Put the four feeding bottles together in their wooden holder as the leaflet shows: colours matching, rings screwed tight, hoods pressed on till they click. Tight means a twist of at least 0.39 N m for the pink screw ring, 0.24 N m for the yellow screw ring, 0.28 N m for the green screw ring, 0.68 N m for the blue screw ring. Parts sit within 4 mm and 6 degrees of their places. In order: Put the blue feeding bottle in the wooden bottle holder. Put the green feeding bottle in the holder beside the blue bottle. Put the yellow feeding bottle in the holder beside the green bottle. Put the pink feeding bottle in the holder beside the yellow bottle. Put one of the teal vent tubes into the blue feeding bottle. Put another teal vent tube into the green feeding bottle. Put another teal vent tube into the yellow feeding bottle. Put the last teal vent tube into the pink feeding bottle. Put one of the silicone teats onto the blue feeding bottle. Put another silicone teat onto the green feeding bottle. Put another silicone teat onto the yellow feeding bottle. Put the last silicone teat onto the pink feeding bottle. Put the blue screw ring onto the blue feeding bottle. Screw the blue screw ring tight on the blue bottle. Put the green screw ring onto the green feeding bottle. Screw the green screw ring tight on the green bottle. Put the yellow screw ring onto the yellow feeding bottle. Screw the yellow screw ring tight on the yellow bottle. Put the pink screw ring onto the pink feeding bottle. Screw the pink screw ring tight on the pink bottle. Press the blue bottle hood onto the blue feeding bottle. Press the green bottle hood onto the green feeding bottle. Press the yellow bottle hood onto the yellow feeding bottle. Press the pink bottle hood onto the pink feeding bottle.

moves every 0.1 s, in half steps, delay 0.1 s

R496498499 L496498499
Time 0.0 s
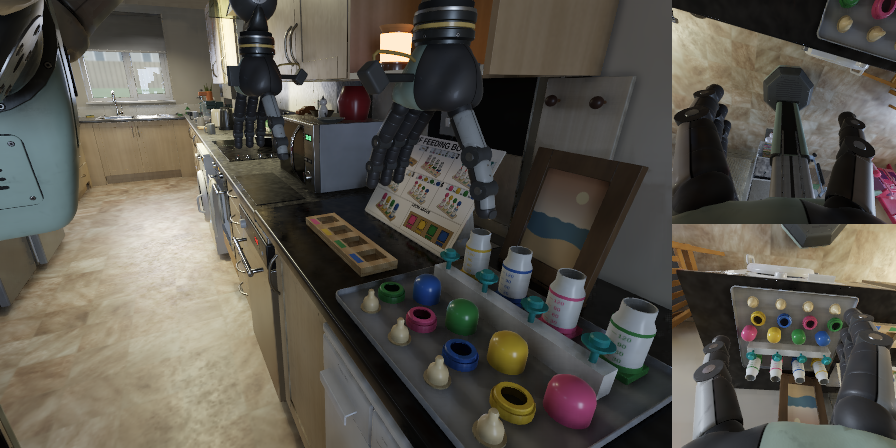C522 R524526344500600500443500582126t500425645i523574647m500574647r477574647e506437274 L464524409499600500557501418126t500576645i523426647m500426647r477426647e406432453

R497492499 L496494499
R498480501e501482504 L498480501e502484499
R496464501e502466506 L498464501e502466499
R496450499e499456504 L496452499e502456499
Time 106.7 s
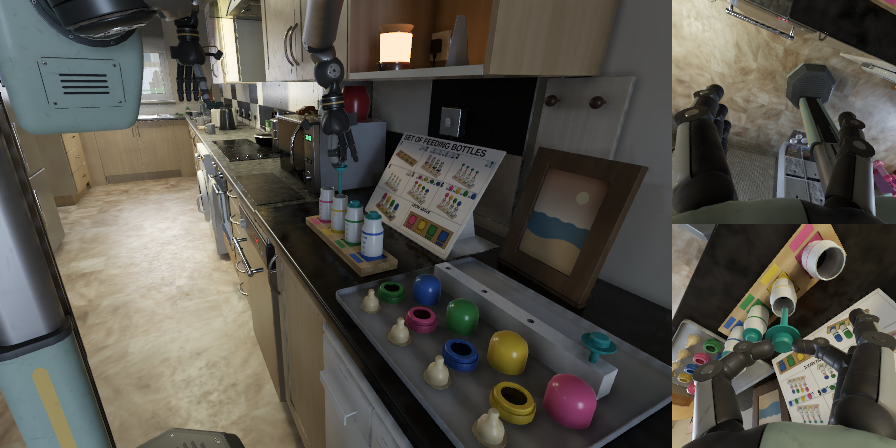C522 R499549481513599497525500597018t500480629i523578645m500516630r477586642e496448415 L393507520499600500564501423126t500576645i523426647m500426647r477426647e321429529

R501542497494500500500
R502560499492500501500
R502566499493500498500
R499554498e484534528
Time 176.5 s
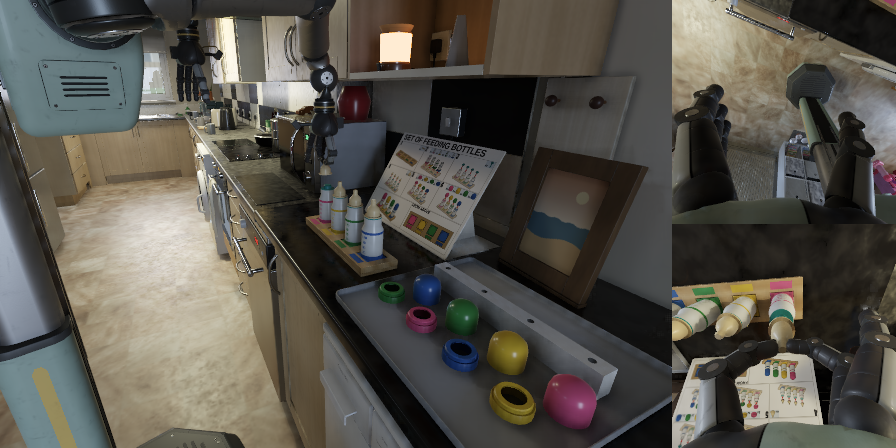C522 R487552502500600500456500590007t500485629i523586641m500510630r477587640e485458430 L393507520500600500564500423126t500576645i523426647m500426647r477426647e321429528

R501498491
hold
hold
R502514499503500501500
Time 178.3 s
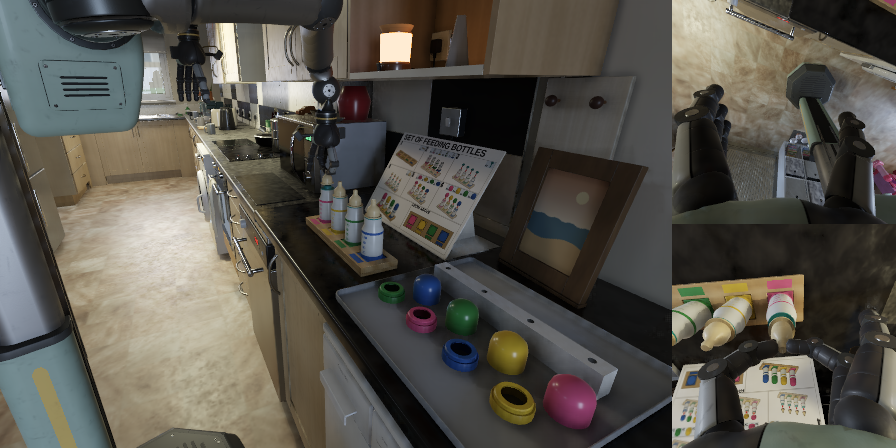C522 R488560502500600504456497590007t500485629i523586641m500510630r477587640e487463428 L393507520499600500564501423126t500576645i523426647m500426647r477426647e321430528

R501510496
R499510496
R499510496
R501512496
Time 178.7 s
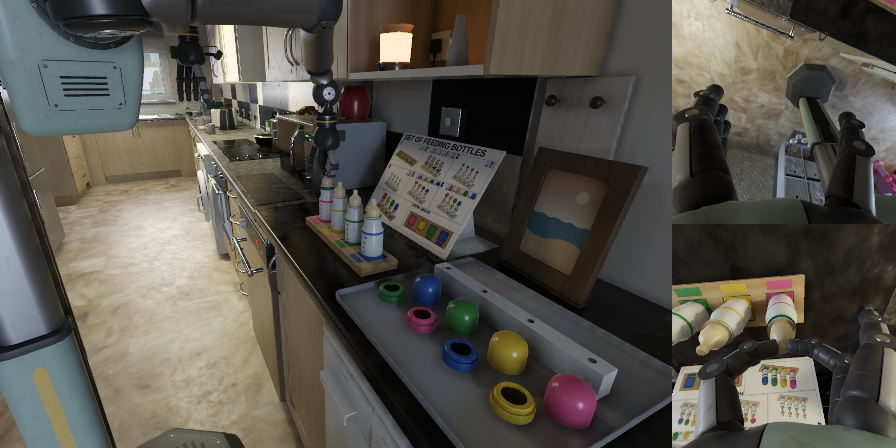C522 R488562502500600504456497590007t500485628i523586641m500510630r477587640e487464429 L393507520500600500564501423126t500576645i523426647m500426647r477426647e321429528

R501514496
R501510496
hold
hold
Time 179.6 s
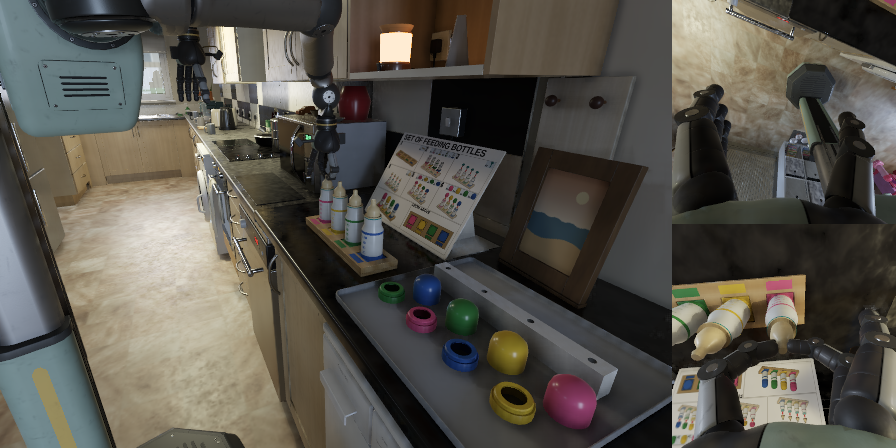C522 R488563502500600504456497590009t500484628i523586641m500511630r477587640e487465429 L393507520499600500564501423126t500576645i523426647m500426647r477426647e321430528

R501494496t500498500m500501500
R499476496t500495500m500504500
R499456496t500492501i500507496m500510500r500506496
R499452496t500494500i500511492m500508500r500511493e497470499
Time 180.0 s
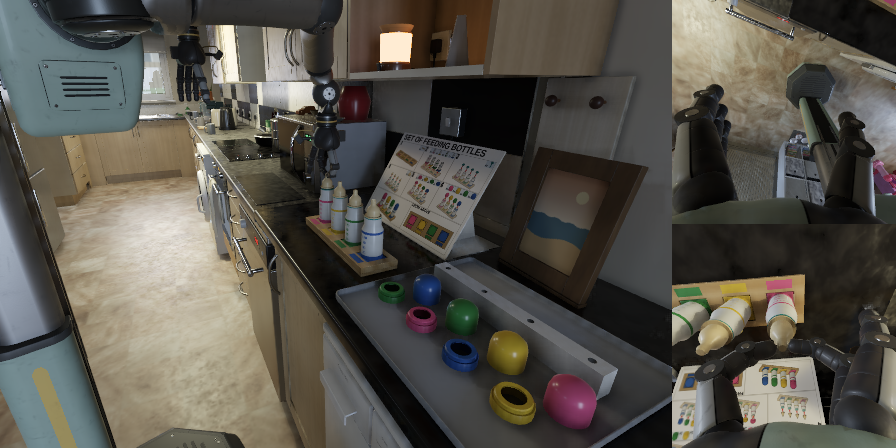C522 R488559502500600504456497590017t500480628i523588640m500515630r477588640e488463428 L393507520499600500564501423126t500576645i523426647m500426647r477426647e321430528

R499456496t500497500i500511492r500512492e496470499
R499474496t500500501i500508493r500509493
Ri500508493
Ri500506495r500503497
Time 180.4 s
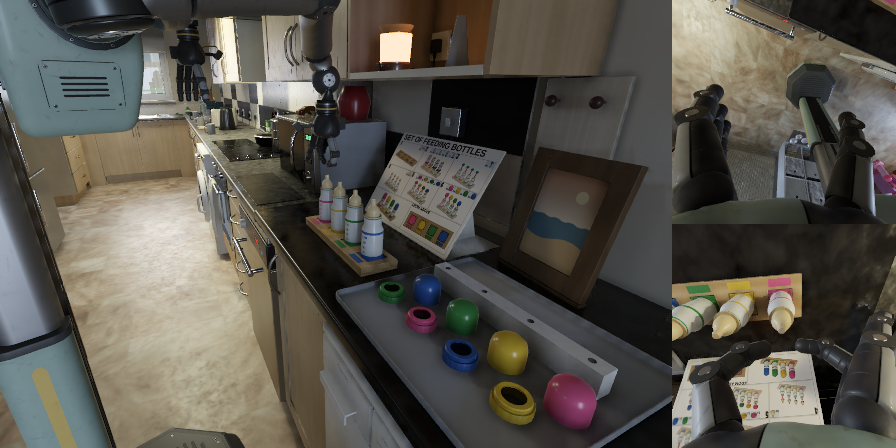C522 R488553502500600504456497590025t500478629i523597634m500520630r477600631e487458428 L393507520500600500564500423126t500576645i523426647m500426647r477426647e321430528

Rt500501500i500506495r500502498
Rt500501500i500503497m500500501
Rt500494506i500498501m500506506r500497502
Rt500479515i500488509m500523515r500488509
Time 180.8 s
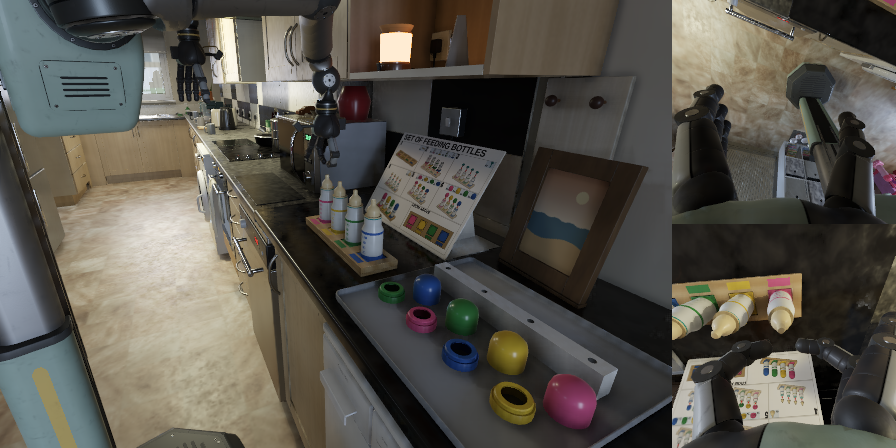C522 R488553502500600503456497590026t500478630i523600631m500521632r477601630e487458428 L393507520499600500564501423126t500576645i523426647m500426647r477426647e321430528

Rt500459517i500479513m500541516r500479514
Rt500457511i500477513m500546509r500476514
Rt500464502
hold
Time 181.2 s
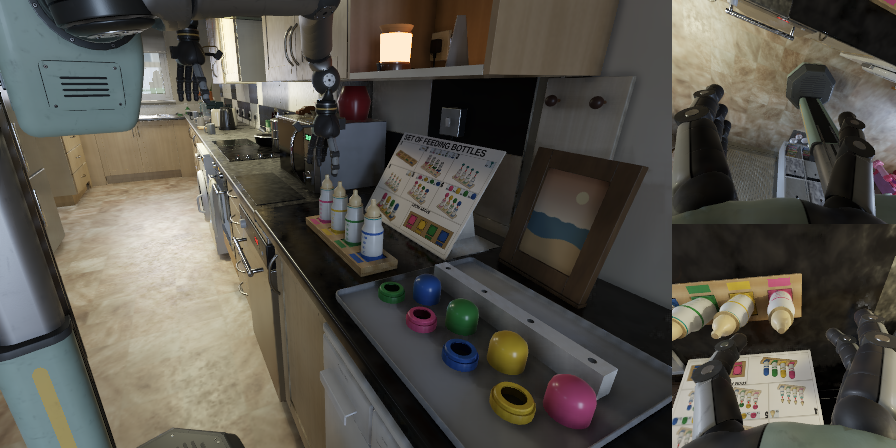C522 R488553502500600503456497590116t500435647i523578645m500569648r477578645e487458428 L393507520499600500564501423126t500576645i523426647m500426647r477426647e321430528

Rt500490498m500505499
hold
R500496494t500501499i500497500m500498500r500498500
R505486484t500505499i500494500m500494500r500494500
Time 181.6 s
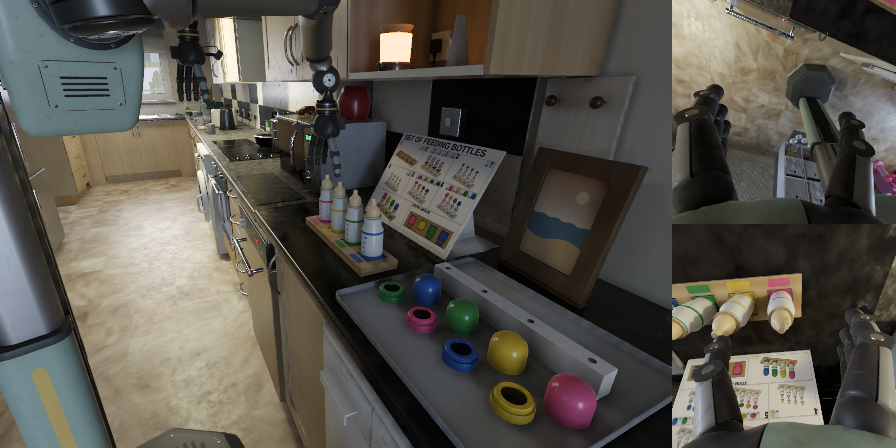C522 R488553502500600503456497590126t500426645i523574646m500573647r477574647e487458428 L393507520499600500564500423126t500576645i523426647m500426647r477426647e321430528

R511476469t500509500i500491500m500491500r500491500
R523474442t500510500i500490500m500490500r500490500
R534480416t500510500i500489500m500490500r500490500
R540486401t500508500i500489500m500490500r500490500
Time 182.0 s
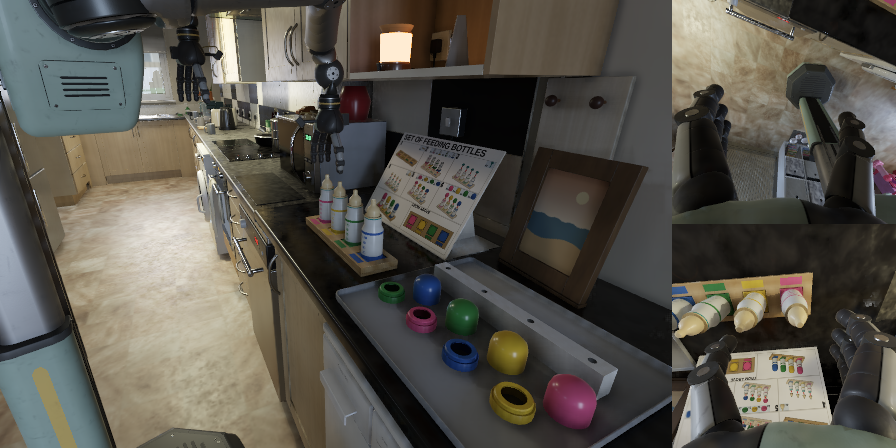C522 R493548490500600504456497590107t500437645i523562646m500561647r477562647e496454416 L393507520500600500564500423126t500576645i523426647m500426647r477426647e321430528

R541494399t500506500i500489500m500489500r500489500e550488415
R543498398t500505500i500489500m500489500r500489500e542486415
R540498401t500506499i500489500m500489500r500489500
R539500399498502501500t500507499i500489500m500489500r500489500
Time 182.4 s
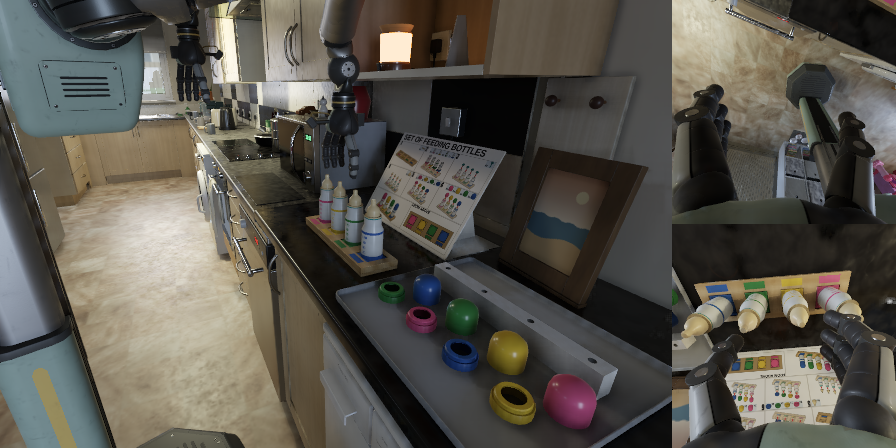C522 R502547469500600504456496590087t500443646i523549646m500548647r477549647e506451396 L393507520499600500564500423126t500576645i523426647m500426647r477426647e321430528

R541504399t500508499i500495500m500496500r500490500
R542504401498500501500t500509500i500495500m500495500r500495500
R541506399t500510500i500496500m500496500r500496500
R539508399498500501500t500506500i500499500m500500499r500499500e510502413
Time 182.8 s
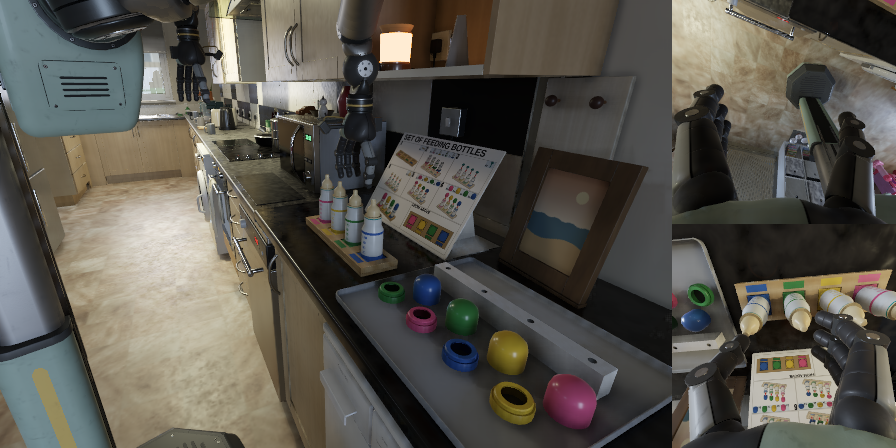C522 R511549447500600503456497590072t500452645i523541646m500541647r477541647e511453374 L393507520500600500564500423126t500576645i523426647m500426647r477426647e321430528

R539510399t500501500i500498500m500498500r500497500e504502415
R540510401498500501500r500499500e500508416
R540514401t500502500i500498500e496512423
R540516401t500505500
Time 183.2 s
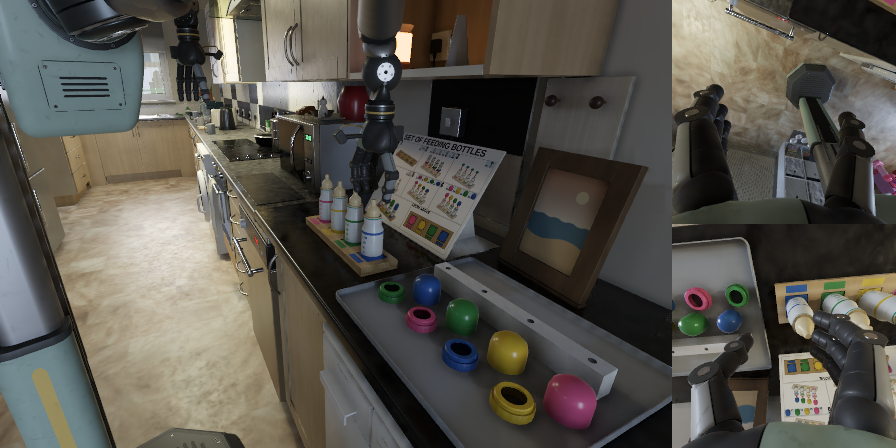C522 R520551425499600502457497590068t500454645i523540646m500540647r477539647e511454355 L393507520500600500564500423126t500576645i523426647m500426647r477426647e321430528

R540518401497500499500
R539520399t500502500i500498500m500498500r500499500
R538520402t500504500i500497500m500497500r500497500
R538524402t500501500i500499500m500499500r500499500
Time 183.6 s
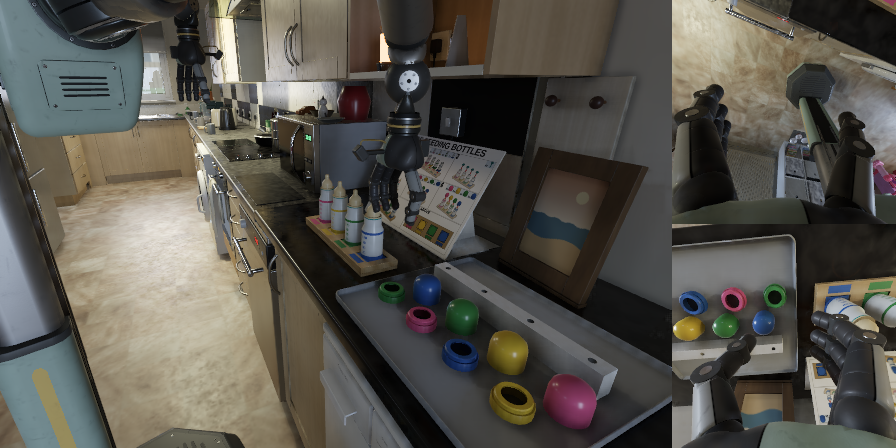C522 R529556404499600502457498590063t500458645i523538646m500538647r477538647e507459337 L393507520499600500564501423126t500576645i523426647m500426647r477426647e321430528

R538528402t500501500i500501500m500501500r500501500e478516444
R538532404497502499500 Le503494497
R536534409
R534540409e480536458
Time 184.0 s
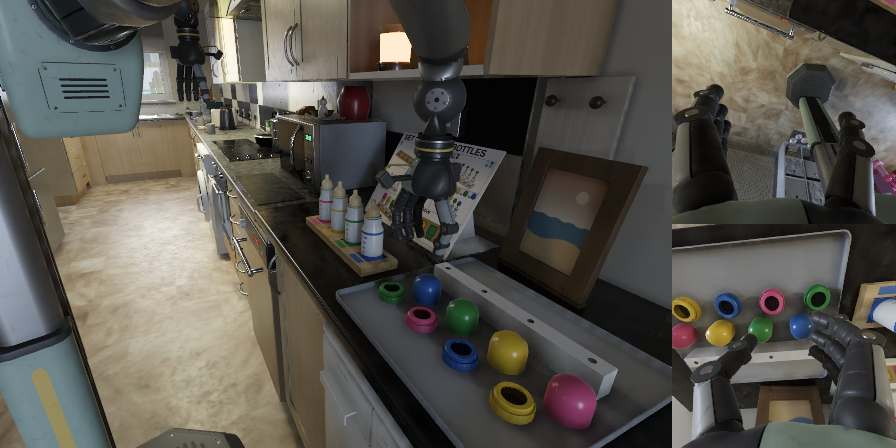C522 R537563383499600501457499590062t500459645i523539646m500539647r477539647e502462324 L393507520499600500564501423126t500576645i523426647m500426647r477426647e321429528

R533548412e482538464
R532556416e488532475
R529564426497500499500e497526490
R520568443e500526500 Le501500502
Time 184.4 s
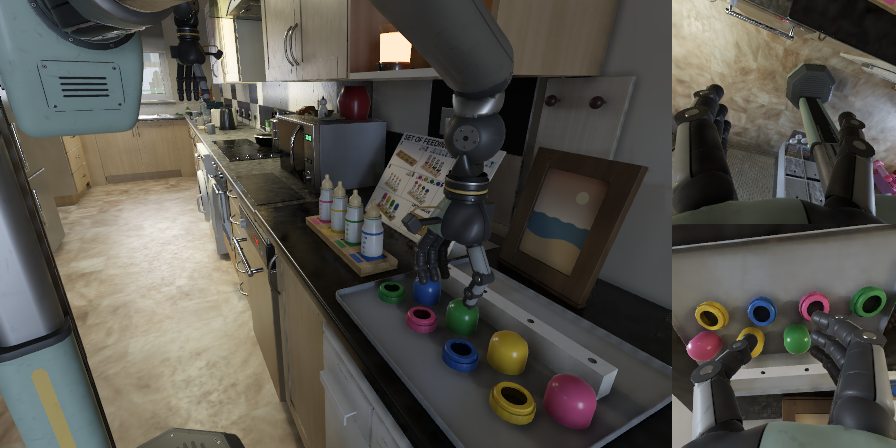C522 R544576365499600500457499590062t500459645i523539646m500539647r477539647e499470318 L393507520499600500564501423126t500576645i523426647m500426647r477426647e321429528

R513564462
R506550479
R501534491
R497516499
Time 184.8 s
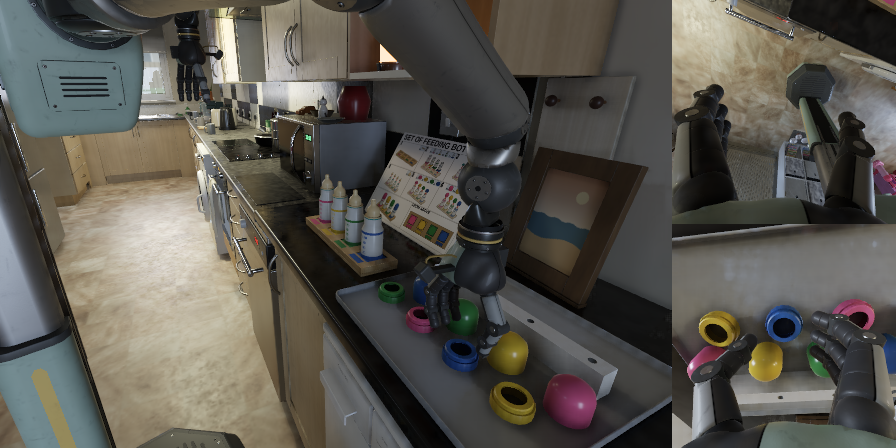C522 R547588360499600500457499590062t500459645i523539646m500539647r477539647e500474320 L393507520499600500564501423126t500576645i523426647m500426647r477426647e321429528

hold
hold
hold
hold
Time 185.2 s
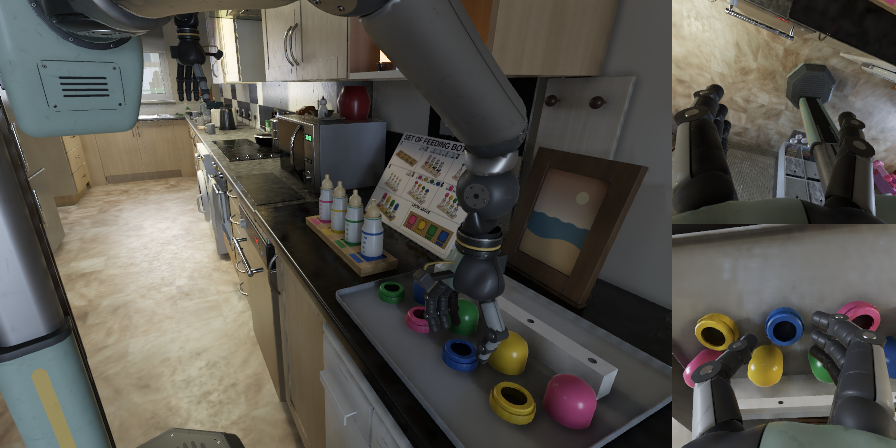C522 R547589360499600500457499590062t500459645i523539646m500539647r477539647e500474320 L393507520499600500564501423126t500576645i523426647m500426647r477426647e321429528

hold
hold
R496496501
R495496504
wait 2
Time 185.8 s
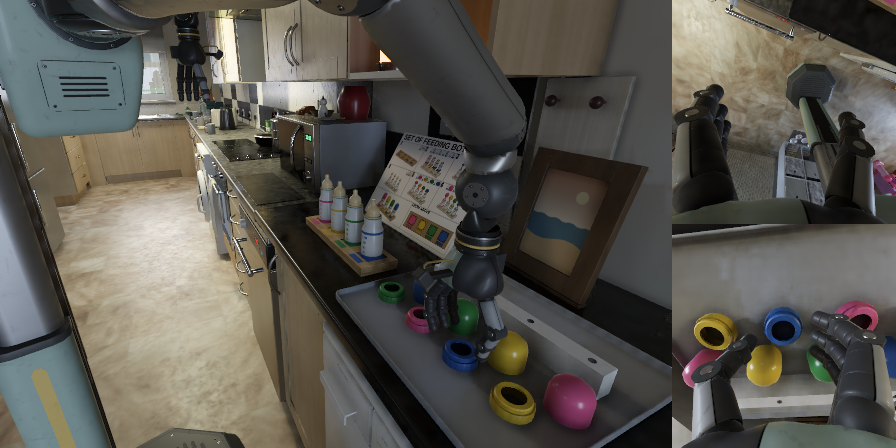C522 R546589360499600500457499590062t500459645i523539646m500539647r477539647e500474320 L393507520499600500564501423126t500576645i523426647m500426647r477426647e321429528

R498498501
hold
R500504500
R501520497499498498500
R501534497
R499534498
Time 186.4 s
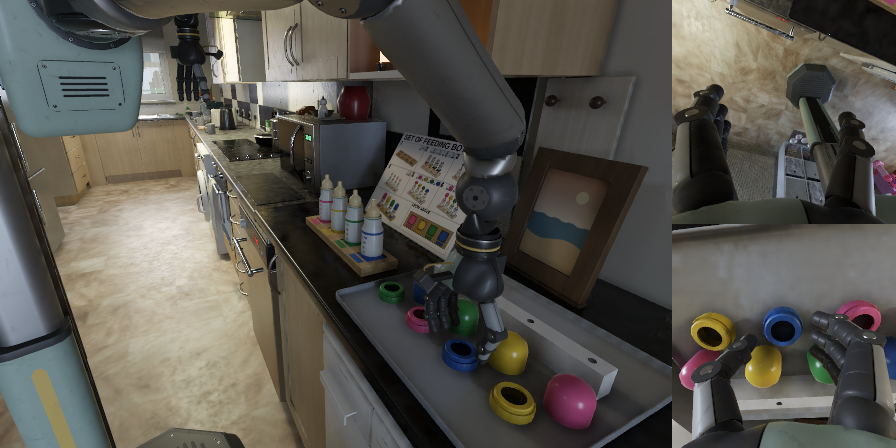C522 R547592360500600500457500590062t500459645i523539646m500539647r477539647e501475322 L393507520499600500564501423126t500576645i523426647m500426647r477426647e321429528

R497524499
R497512499
hold
hold
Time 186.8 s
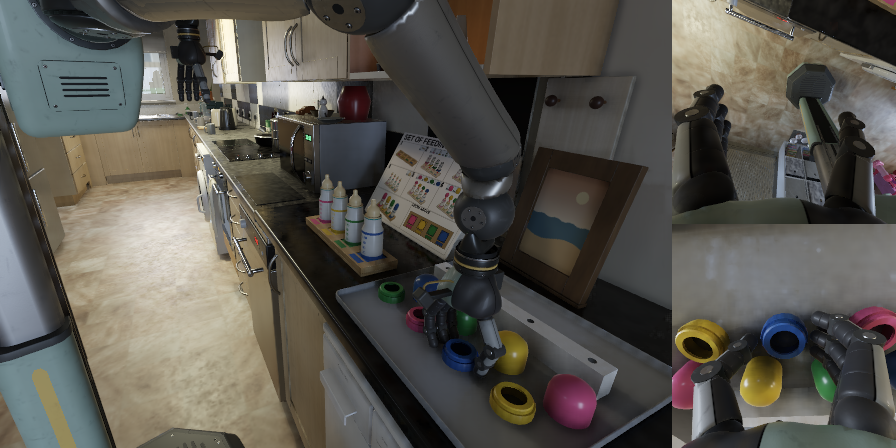C522 R547597360500600500457500590062t500459645i523539646m500539647r477539647e502477324 L393507520499600500564501423126t500576645i523426647m500426647r477426647e321429528

hold
hold
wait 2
R498498501t500502500i500498500m500498500r500498500
R498498501499502498500t500505500i500495500m500495500r500495500
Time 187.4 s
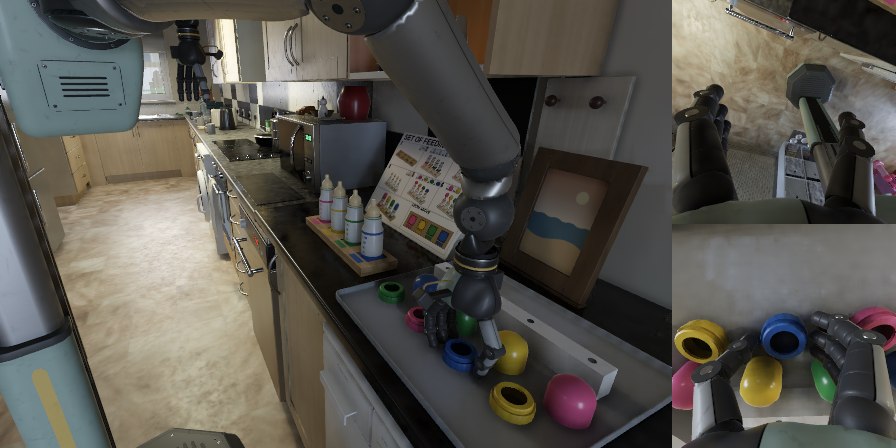C522 R547597360500600500457500590062t500459645i523539646m500539647r477539647e502477324 L393507520499600500564501423126t500576645i523426647m500426647r477426647e321429528

hold
Rt500505500i500495500m500495500r500495500
Rt500505500i500495500m500495500r500495500
R498498501500498500500t500501500i500495500m500499500r500495500
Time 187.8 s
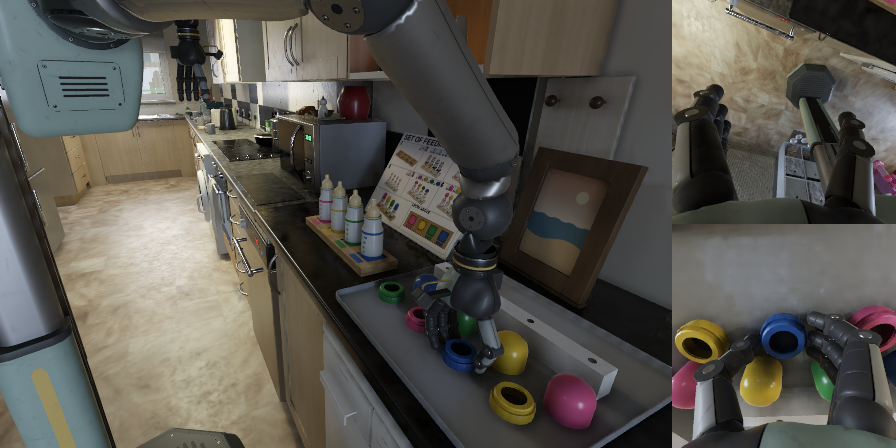C522 R547597360500600500457500591054t500463645i523533647m500535647r477533647e502477324 L393507520499600500564501423126t500576645i523426647m500426647r477426647e321429528

Ri500495500r500495500
Rt500499500i500495500r500495500
Ri500495500r500494500
Ri500495500r500494500
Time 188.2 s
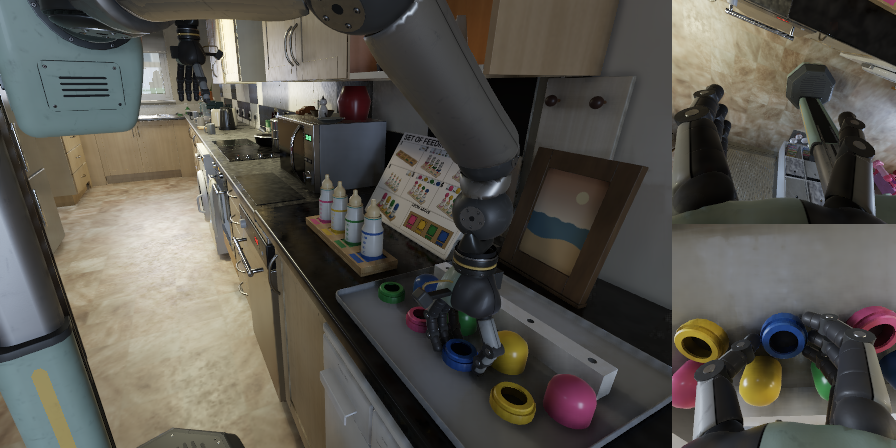C522 R547597360500600500457500590055t500463645i523527647m500535647r477527647e502477324 L393507520499600500564501423126t500576645i523426647m500426647r477426647e321429528

R496494499i500495500r500494500
R496472501i500495500r500494500
R496446508500498500500i500501500r500494500
R488426523500482500500t500506499i500498499m500497499r500498499
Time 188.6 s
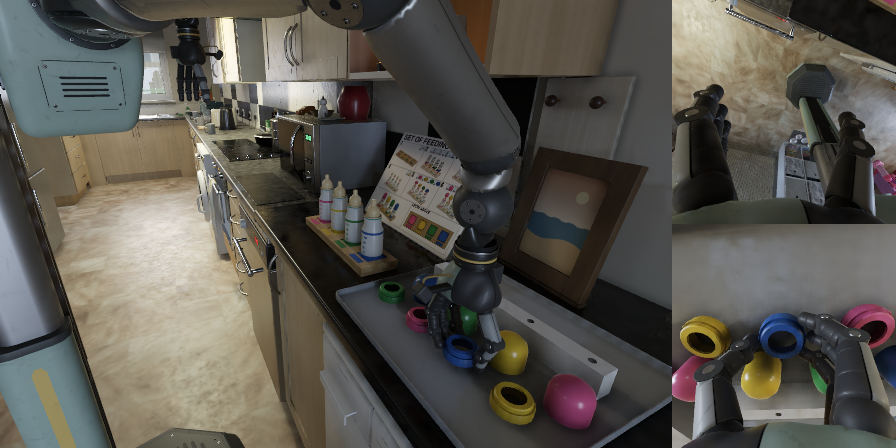C522 R547591361501600500456500590055t500461645i523524647m500534647r477522647e500475321 L393507520499600500564501423126t500576645i523426647m500426647r477426647e321429528

R481414540500460500500t500517497i500493498m500492499r500494498
R478422549501436502500t500527492i500487496m500487497r500489495
R479440553499418503500t500528492i500486496m500486497r500486495
R482452554498410501500t500528492i500485496m500484497r500485495e513478521
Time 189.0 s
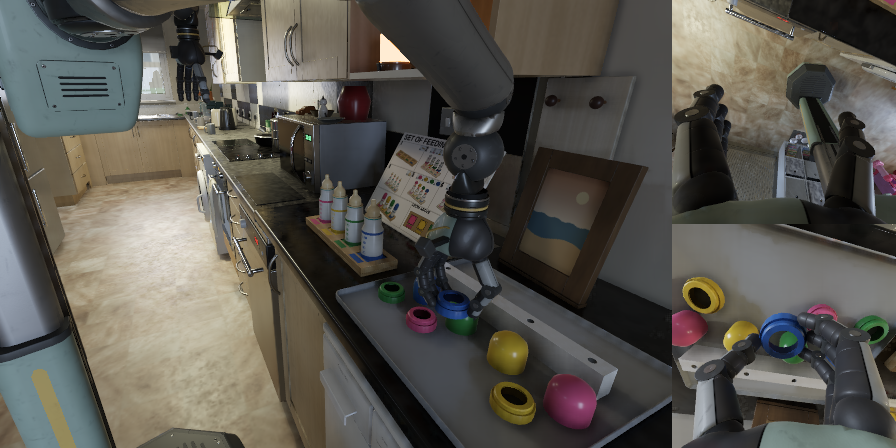C522 R543575371501600500421500562050t500465644i523524646m500533646r477522646e500471320 L393507520499600500564501423126t500576645i523426647m500426647r477426647e321429528

R481458552500408500500t500527492e513478521
R479466547501410502500e512482525
R479468547501408502500
R481472544500410500500
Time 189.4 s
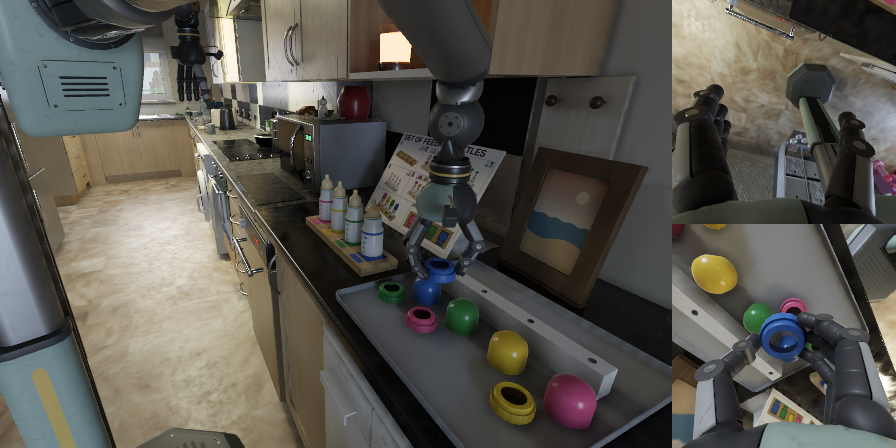C522 R540567381500600500400500496050t500465644i523523647m500533646r477522646e502467324 L393507520499600500564501423126t500576645i523426647m500426647r477426647e321429528

R481474544500410500500
R481476544501412502500
R481476546501410502500e515482533
R483478545500410500500e514476537
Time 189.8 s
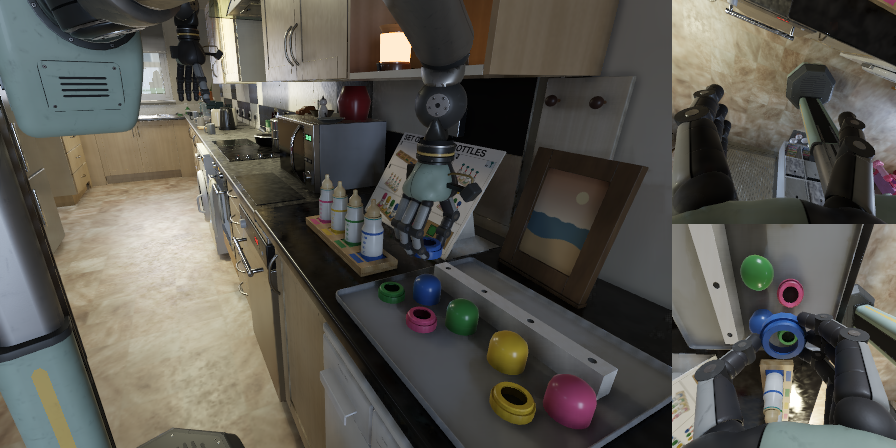C522 R536562391500600500425500434050t500465644i523523647m500533646r477522646e505464330 L393507520499600500564501423126t500576645i523426647m500426647r477426647e321429528

R483480545500408500500
R481480546500408500500
R479480547502408499500
R479482547502410499500
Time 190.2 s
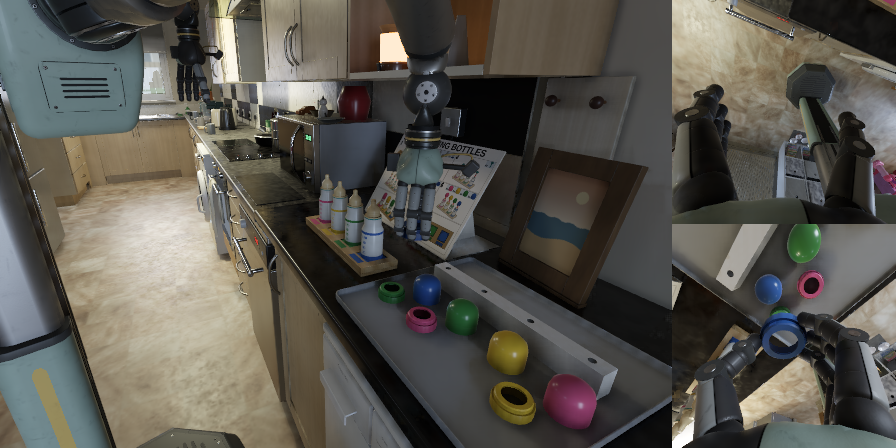C522 R532558401500600500485500401050t500465644i523523647m500533646r477522646e507460337 L393507520499600500564501423126t500576645i523426647m500426647r477426647e321429528

R479482547501410502500e511476547
R480482550501410502500
R479482553502408499500
R476484556502408499500
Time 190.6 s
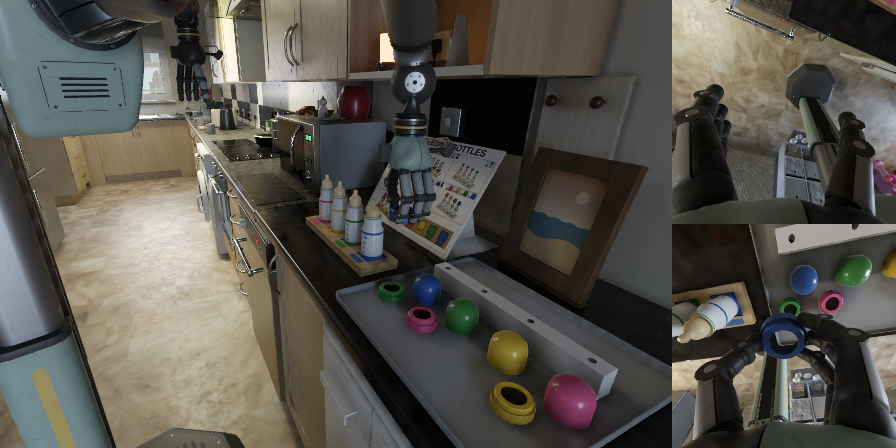C522 R528554412500600500552500414050t500465644i523523647m500533646r477522646e509455346 L393507520499600500564501423126t500576645i523426647m500426647r477426647e321429528

R475482560502408499500
R473482567502410499500
R469484575500416500500e502474579
R469488579500440500500e500476584
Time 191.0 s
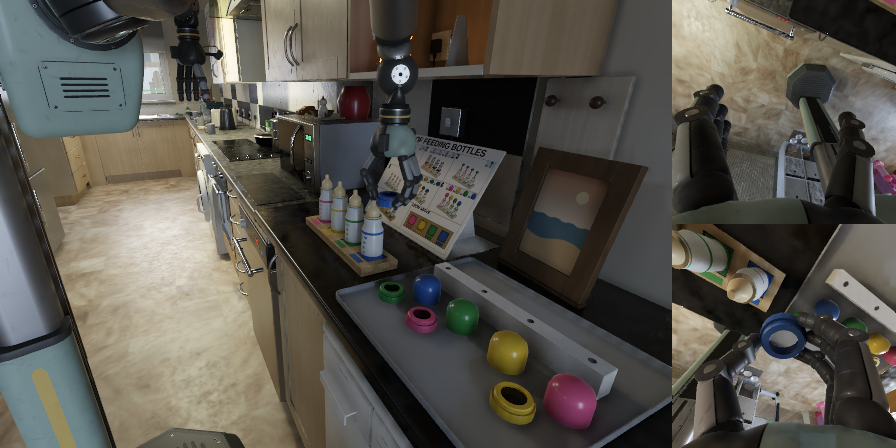C522 R523551427500600500594500466050t500465644i523523647m500533646r477522646e511450360 L393507520499600500564501423126t500576645i523426647m500426647r477426647e321429528

R471494574502468499500
R476502556
R483506533
R494504513501500502500
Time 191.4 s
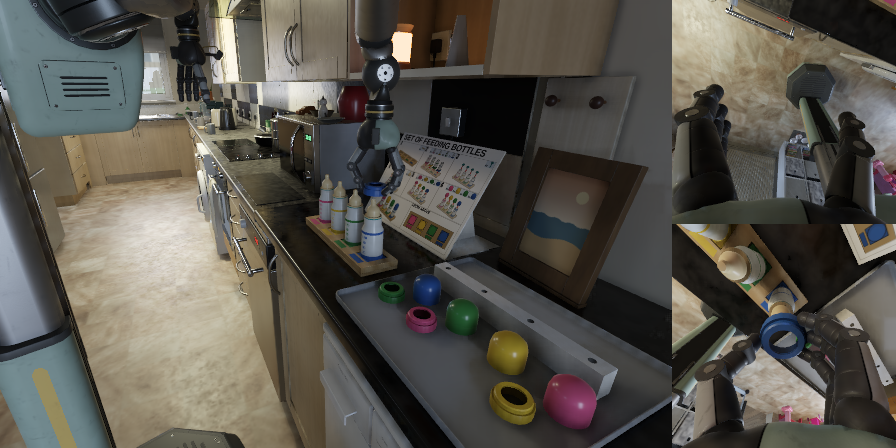C522 R518551440500600500598500480050t500465644i523523647m500533646r477522646e511449372 L393507520499600500564500423126t500576645i523426647m500426647r477426647e321429528

R498500501
hold
hold
hold
